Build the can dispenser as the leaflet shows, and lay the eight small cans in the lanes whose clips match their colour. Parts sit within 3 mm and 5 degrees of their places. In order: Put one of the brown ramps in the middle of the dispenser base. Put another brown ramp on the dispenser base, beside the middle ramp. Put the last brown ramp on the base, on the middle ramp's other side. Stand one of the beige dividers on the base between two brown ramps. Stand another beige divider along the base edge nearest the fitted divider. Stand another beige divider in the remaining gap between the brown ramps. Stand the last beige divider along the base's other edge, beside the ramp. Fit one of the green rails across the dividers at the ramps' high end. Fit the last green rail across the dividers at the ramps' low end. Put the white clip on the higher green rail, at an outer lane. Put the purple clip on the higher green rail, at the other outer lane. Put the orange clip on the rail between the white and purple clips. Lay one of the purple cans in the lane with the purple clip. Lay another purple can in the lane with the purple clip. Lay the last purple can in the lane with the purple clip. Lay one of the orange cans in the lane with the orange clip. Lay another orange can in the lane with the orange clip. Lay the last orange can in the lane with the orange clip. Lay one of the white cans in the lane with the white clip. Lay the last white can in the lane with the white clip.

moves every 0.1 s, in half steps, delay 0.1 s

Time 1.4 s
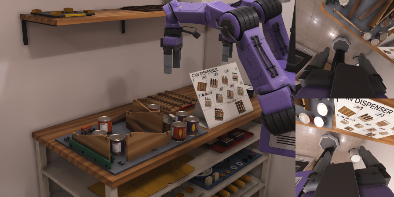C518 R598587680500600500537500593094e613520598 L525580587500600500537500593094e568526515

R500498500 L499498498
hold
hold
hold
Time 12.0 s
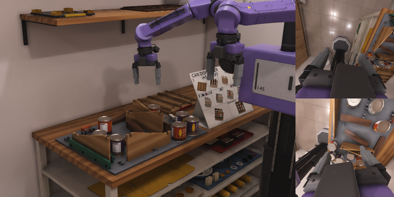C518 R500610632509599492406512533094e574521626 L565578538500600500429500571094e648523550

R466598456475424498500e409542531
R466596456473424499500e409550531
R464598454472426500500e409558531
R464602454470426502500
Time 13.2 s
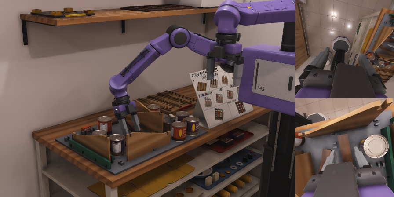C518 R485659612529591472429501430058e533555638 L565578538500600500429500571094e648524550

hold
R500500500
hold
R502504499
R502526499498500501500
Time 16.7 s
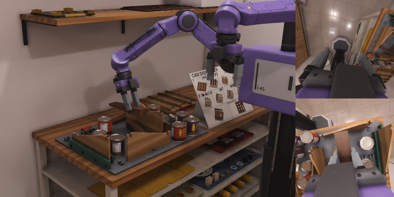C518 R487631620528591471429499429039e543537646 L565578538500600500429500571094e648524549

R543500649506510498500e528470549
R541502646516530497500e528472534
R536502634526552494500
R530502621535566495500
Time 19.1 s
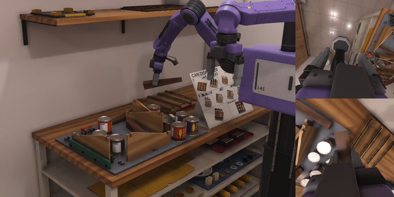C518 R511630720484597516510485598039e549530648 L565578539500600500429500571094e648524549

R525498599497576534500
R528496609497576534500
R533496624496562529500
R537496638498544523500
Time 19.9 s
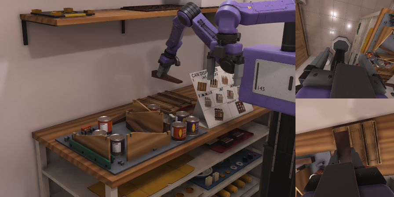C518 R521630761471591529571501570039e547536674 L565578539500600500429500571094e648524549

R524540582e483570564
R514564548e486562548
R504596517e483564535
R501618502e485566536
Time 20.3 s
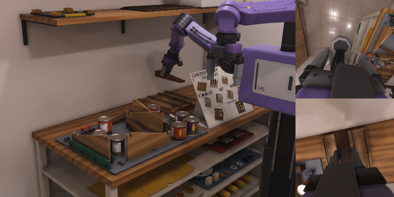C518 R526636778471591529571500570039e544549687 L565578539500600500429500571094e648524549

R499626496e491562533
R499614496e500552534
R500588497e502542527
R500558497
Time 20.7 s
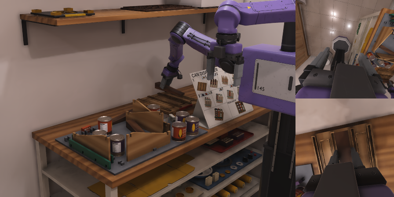C518 R526657779471591529571500570039e542560693 L565578539500600500429500571094e648524549

R502530496
R499512496500498500500
hold
hold
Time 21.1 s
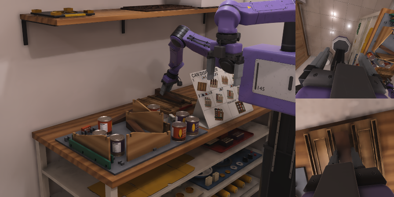C518 R526664779471591529571500570039e542564695 L565578539500600500429500571094e648524550

hold
R502500499503500503500
R502502499504500505500
R502510499
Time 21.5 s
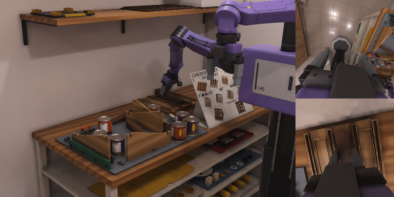C518 R526665778470591530571500571039e542564695 L565578539500600500429500571094e648524550

R500514500
R503514497
R505508496
R506504495
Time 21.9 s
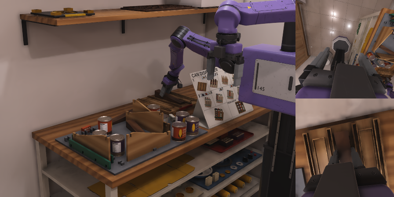C518 R526667778469590531571500571039e543565696 L565578539500600500429500571094e648524550

R505502496499500498500
R505506496497500497500
R505508496496500495500
R503508497
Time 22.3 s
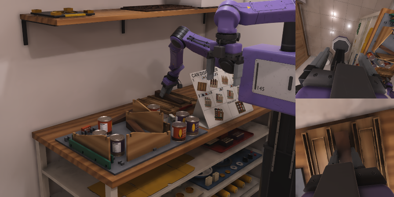C518 R526668778470591530571500571039e543565696 L565578539500600500429500571094e648524550

hold
hold
hold
R503502497500500500511
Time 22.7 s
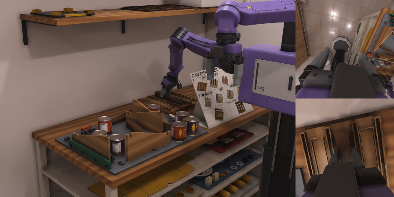C518 R526669778471591529571500571039e543566697 L565578539500600500429500571094e648524550

hold
hold
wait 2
R499498498
R500492500
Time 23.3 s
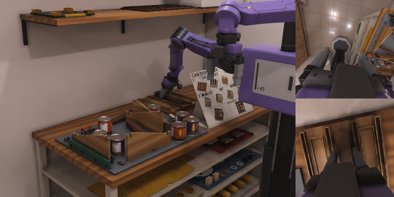C518 R526669778471591529571500571050e543566697 L565578539500600500429500571094e648524550

R500470500
R501444502
R498410491497500500500
R495388475496502498500
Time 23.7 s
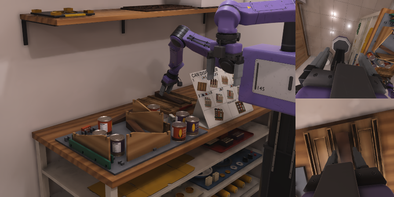C518 R526663778471591529571500571050e542564695 L565578539500600500429500571094e648524550

R484386443492506496500
R477398413491506495508
R465422383489508493500
R461446366489508493500e488444382
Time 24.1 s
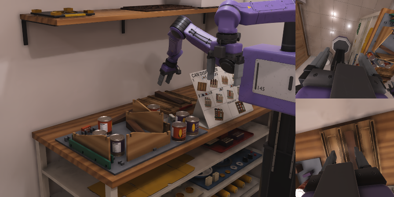C518 R524644768473593526573502569058e541551684 L565578539500600500429500571094e648524550

R456468357488508492500e488460380
R456484354487508490500e491472383
R458494353487508490500e497480388
R458500353485510492500e503486391
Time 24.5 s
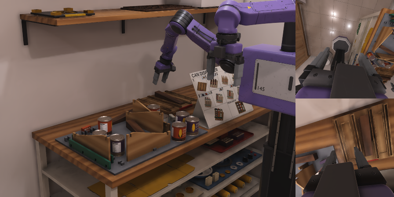C518 R516638744479595522576502565058e539543664 L565578538500600500429500571094e648524550

R460504351485510492500e508492394
R457502351485510492500e514496398
R458502350485510489500e517500402
R457502351485512489500e521502407
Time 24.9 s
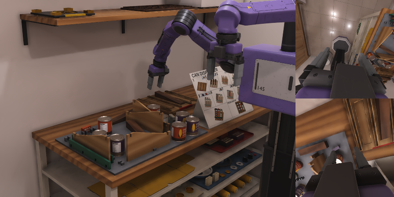C518 R509638718484598515580503560058e540541645 L565578539500600500429500571094e648524550

R458502353485512489500e525504414
R458502353487510490500e528506422
R458500353488510492500e531506428
R457500351488508492500e530508433
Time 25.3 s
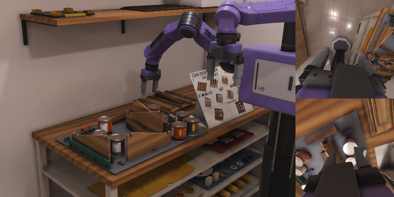C518 R501639693491599509584503554058e544541629 L565578539500600500429500571094e648524550

R457500351490508491500
R458502353490508491500
R460510361491508492500
R463520375492506494500e512520464
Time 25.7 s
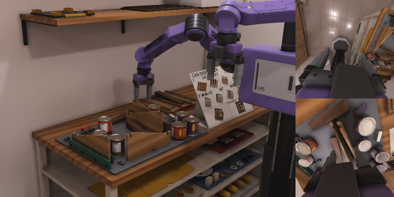C518 R494639668497600504587501549058e550543617 L565578538500600500429500571094e648524550

R471540402493504495500e498530473
R480560429495504497500e486538483
R491580464e475542495
R495590488e470542502
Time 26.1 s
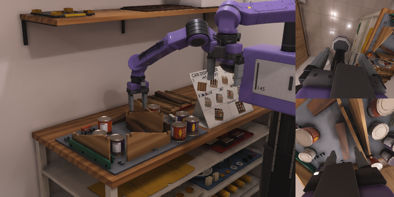C518 R489646651500600501588500547058e550547612 L565578538500600500429500571094e648524550

R500578503e471538503
R500556503
R500528500
R502510499
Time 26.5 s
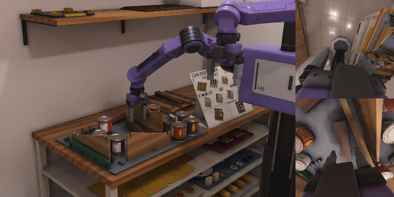C518 R489659651500600500589500546058e546554612 L565578539500600500429500571094e648523550

hold
hold
hold
R497518503
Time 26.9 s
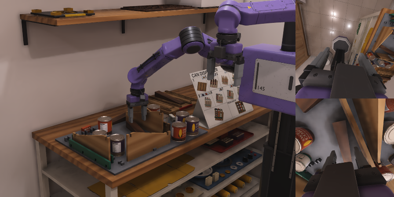C518 R489659651500600500589500546058e545555612 L565578538500600500429500571094e648523549

R494536505
R495554504
R497558503
R500552500
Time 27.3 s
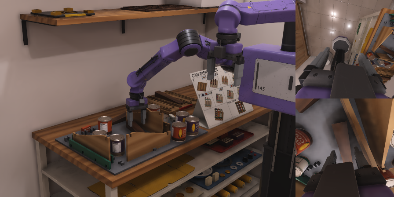C518 R488666651500600500589500547058e543558614 L565578539500600500429500571094e648523550

R500538500e490526501
R502520499
hold
hold
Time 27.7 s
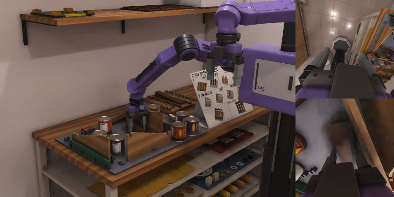C518 R488672651500600500589500547058e540563614 L565578539500600500429500571094e648524550

hold
R500500500500500500460
R500500500500500500460
R500500500500500500460
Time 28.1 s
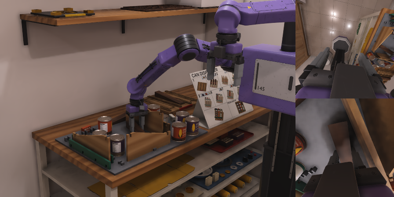C518 R488672651500600500589500546039e541563614 L565578539500600500429500571094e648524550

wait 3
R500472500
R500440500
R502398499e535442489
R503374497e544434487
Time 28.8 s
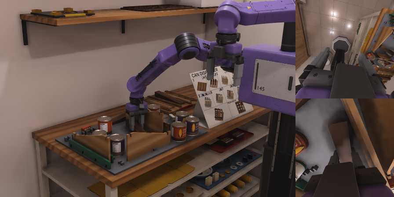C518 R488668651500600500589500546039e542560614 L565578539500600500429500571094e648524550

R503364500e548432492
R499370511e538438502
R491390542500498500500
R480408579500496500500
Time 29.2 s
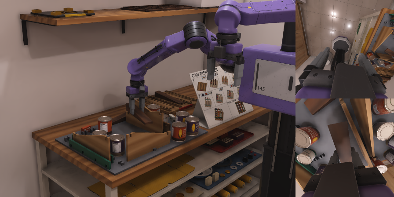C518 R488646651499600500589501546039e549549613 L565578538500600500429500571094e648524550

R471434615500494500500
R466456638e453494584
R468476649502494499500e443510591
R471486652502494499500e444518599
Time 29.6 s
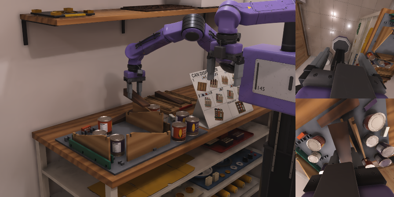C518 R484633668500600499587501549039e546543623 L565578538500600500429500571094e648524549

R476494653501494502500e449522605
R482498653501494502500e457526608
R492500655501492502500e466528612
R500498656501492502500e474530613
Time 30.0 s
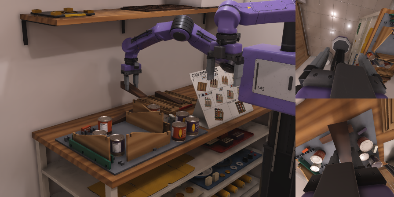C518 R479632695500600499585500552039e537547641 L565578538500600500429500571094e648524549

R510498656501492502500
R523498653501492502500
R539500650501490502500
R554500645501490502500
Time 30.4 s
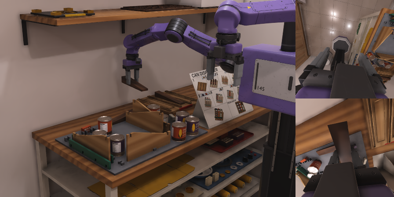C518 R481632722500600499583500556039e533552661 L565578539500600500429500571094e648524549

R570498637501490502500e516522588
R582498630501490502500e518520578
R594500622501490502500e522518570
R603502614501492502500
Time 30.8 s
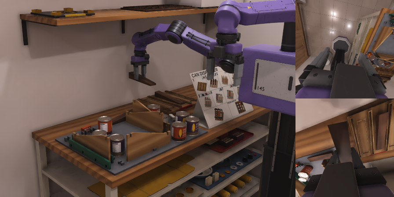C518 R491632746500600499579501561039e536556678 L565578539500600500429500571094e648524549

R612508607503492500500
R619514599503492500500
R624524592502492499500
R624534587500494500500e525538555
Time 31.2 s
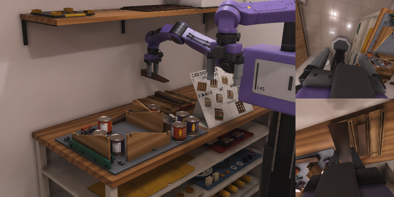C518 R510633766499600500576501565039e541558690 L565578539500600500429500571094e648524549

R622548581500494500500e518560550
R618562576502494499500e515580550
R605582566502494499500e521586547
R587600555e527592548
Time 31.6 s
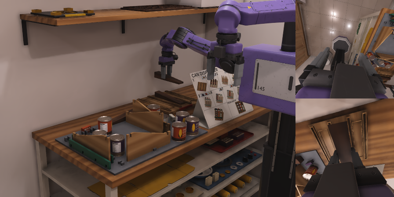C518 R531641780500600499573501568039e544568700 L565578539500600500429500571094e648524549

R562610537501496502500
R539604525
R517582512503498500500
R505556503
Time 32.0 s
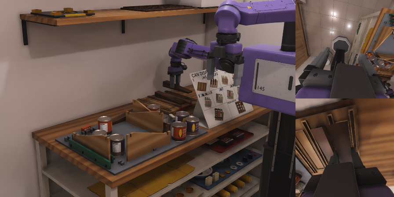C518 R544659788500600499571501570039e549582707 L565578539500600500429500571094e648523549

R500528500
hold
hold
hold
